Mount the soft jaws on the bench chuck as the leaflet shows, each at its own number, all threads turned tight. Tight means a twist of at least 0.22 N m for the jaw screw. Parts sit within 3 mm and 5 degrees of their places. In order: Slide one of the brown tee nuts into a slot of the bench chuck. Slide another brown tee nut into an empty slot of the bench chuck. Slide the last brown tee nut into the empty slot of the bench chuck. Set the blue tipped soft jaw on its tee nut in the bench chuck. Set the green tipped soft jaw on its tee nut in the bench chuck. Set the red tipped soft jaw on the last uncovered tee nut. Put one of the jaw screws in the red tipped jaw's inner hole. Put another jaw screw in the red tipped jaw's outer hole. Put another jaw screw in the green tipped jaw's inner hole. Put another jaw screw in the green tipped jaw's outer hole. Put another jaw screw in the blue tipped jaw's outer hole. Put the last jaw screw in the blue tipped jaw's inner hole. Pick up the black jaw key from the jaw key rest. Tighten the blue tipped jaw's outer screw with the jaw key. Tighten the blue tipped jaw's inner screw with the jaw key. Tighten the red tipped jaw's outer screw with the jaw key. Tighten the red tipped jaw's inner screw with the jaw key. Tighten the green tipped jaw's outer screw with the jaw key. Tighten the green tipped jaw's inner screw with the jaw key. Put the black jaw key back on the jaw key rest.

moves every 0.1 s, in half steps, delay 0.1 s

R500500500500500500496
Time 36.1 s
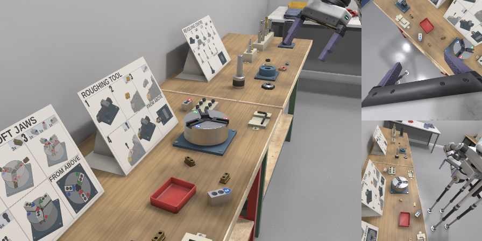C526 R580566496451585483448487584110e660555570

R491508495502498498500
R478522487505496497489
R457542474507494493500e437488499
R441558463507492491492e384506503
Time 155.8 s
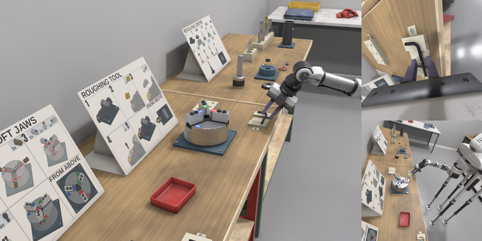C526 R587663603454587519580550466025e701635578

R493514503
R498504502
hold
R500500500500500500479
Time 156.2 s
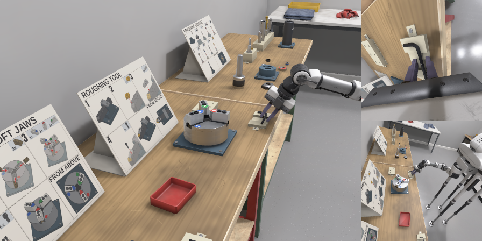C526 R586666603454587519580550466021e700636578

hold
hold
hold
R500498500
R500484500
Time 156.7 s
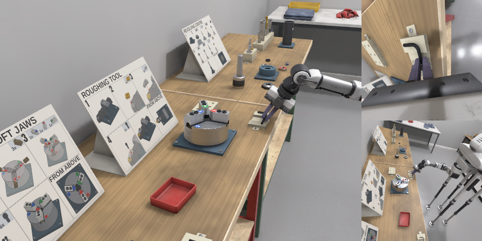C526 R586666603454587519580550466007e700636578

R500470500
R500464500
R500468500
R500480500
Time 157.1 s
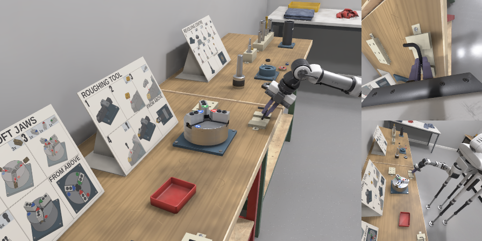C526 R586660603454587519580550466007e699634580

hold
hold
hold
R498474502515484496500
R494448499531468492500
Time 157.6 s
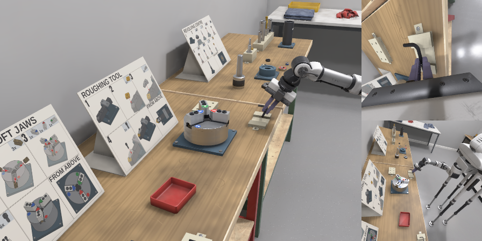C526 R586658603454587519580550466007e699633581

R477440489546452487500
R455444475555442482500
R433452460558440478500
R421460448558440474500
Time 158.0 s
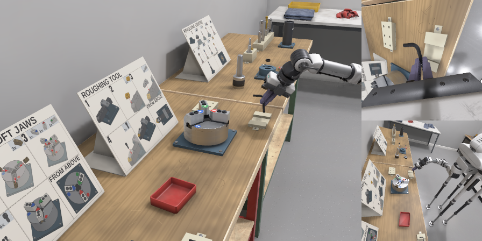C526 R581647601454583531589545509007e695620588

R413462443559442472500
R413462445559444470500
R413464445559444466500
R413464443558446462500
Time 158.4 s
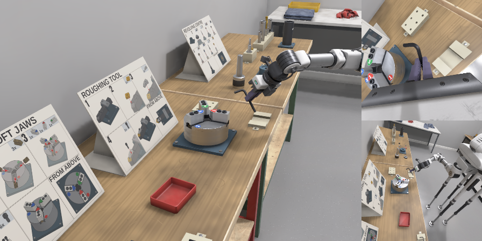C526 R563639590454576546579511560007e673601598

R413462443559450458500
R415462443559452456500
R415462443557452454500
R415462443556454451500
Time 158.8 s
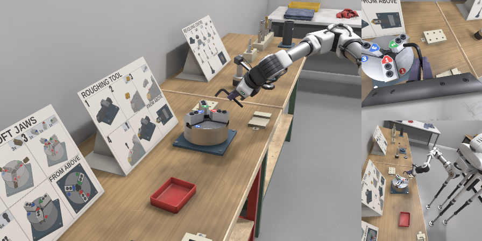C526 R545631578456566560546459579007e641579597

R417462446554460449500
R421466448549464453500e390468436
R440486457533476466500e419502456
R462510472516488484500
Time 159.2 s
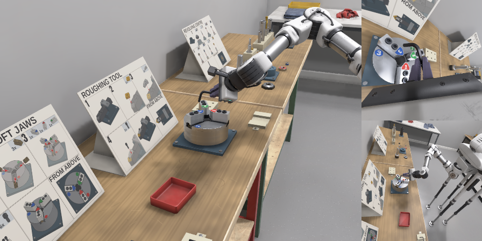C526 R527623566458556572500421562007e615566583

R480524487505496495500
R493530495
R500522498
hold
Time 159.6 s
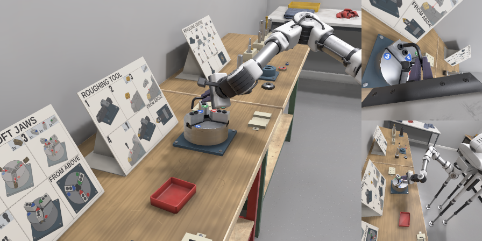C526 R521627562459554574491417556007e607569580

hold
hold
R498506502
R495510503
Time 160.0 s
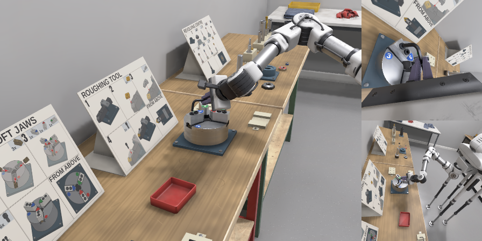C526 R521628562459554573491418556007e607570580

R498512502
R500510500
R502506502
R504504503
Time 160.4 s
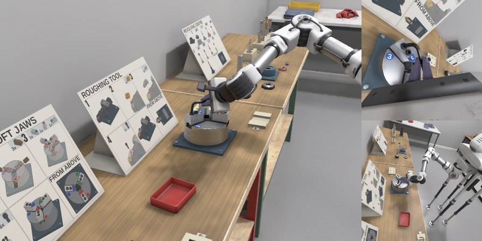C526 R521630563459554574491417556007e606571580

R506504503502500498500
R504500503505500495500
R500496500508502485500
R496494497513502480500
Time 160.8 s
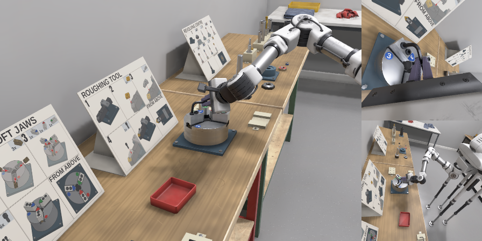C526 R521630563459553574490416554007e606571580

R494494497513498480500
R494496499510490485500
R493500505507478491500
R493502509503472496500
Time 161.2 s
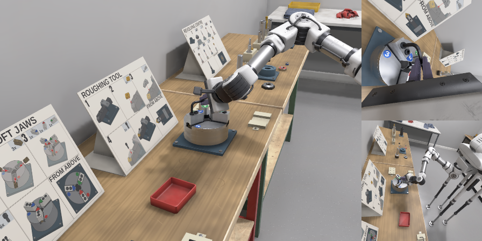C526 R520629563462551577478414546007e602568576

R495500505
R500500500500500500500
R503502496500510500500
R503506494500512500500
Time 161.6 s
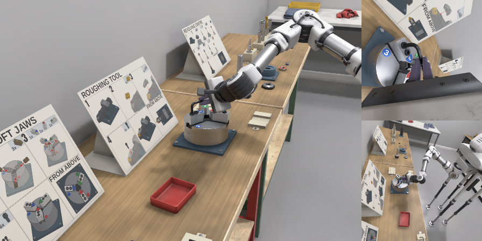C526 R519629563456551574473414544007e606567578

R503504494500514500500
R503502494500514500500
R503502496
hold
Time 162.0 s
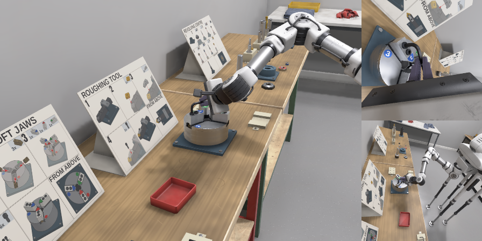C526 R520629562463551578478414546007e602568576

hold
R500502500500500498516
hold
hold
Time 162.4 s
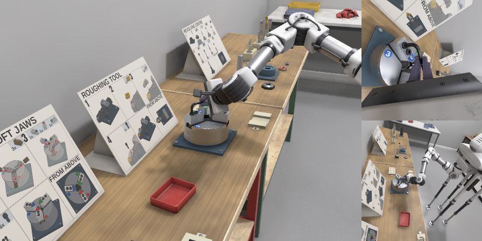C526 R520629562464551578478414546007e602569576

hold
hold
hold
R500498498498500500500
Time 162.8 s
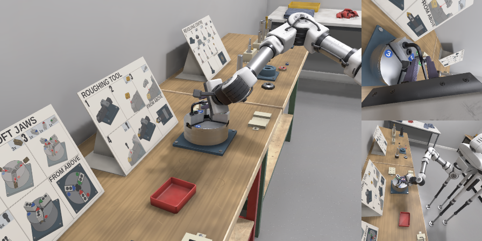C526 R520630562464551578478414546023e602569576

R506496489489500494500
R511492479479500489500
R510490471470500486500
R505492466464500483500
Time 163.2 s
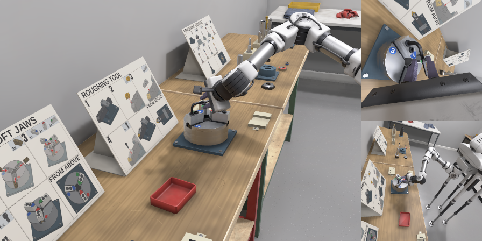C526 R521629559467561572473421555023e603568577

R490496468460500482500
R472500470458500482495
R457504478458498480500
R450508485460498480487
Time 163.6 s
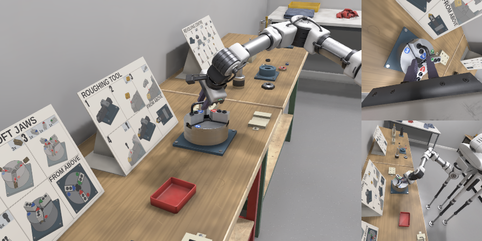C526 R518628552477583550464445575023e603571578

R448510495460500482500
R447510500460500482484
R453510503460498482500
R460508500462498482495
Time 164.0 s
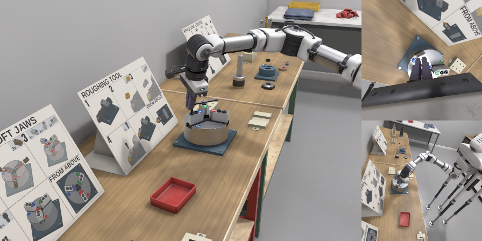C526 R506630551490597523458475587004e596578575

R467506501468500485500
R478504501473500488500
R488502500
R496500501496500499500
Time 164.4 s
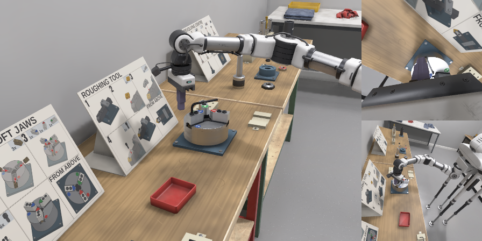C526 R500631552500600500456500590000e589584568

R500498500
hold
R499500506
R499500536500494500500
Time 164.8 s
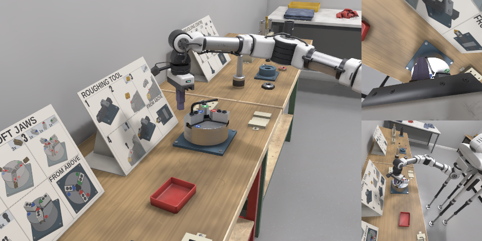C526 R500631552500600500456500590000e588585568

R504500567500488500500
R534500576500486500500
R566500562500484500500
R588498523500482500500
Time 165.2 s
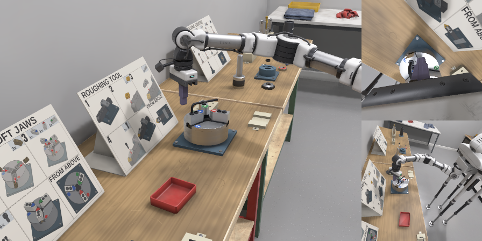C526 R505631564500600500449500586000e592585572

R590500477500482500500
R562500432500482500500
R523500408500482498500e494506497
R472500411500482498500
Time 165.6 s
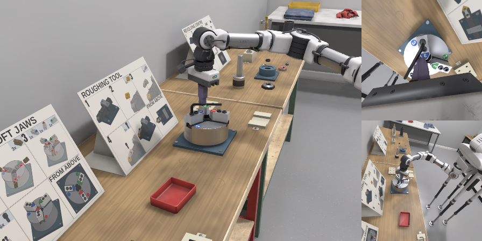C526 R520631557499600500437500578000e606585584

R433502434500482498500
R410502479500482500500
R412502524500482500500
R440502568500482502500
